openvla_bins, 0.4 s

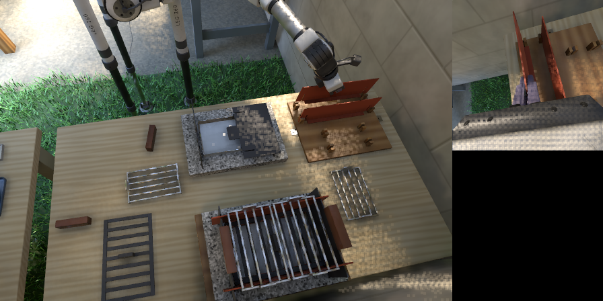R 387 -219 933, 57 23 79, 19 89 -41, 3. Base. Camera 824, 3 -43 -90

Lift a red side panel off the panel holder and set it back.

130 130 134 128 130 127 0 128 128 128
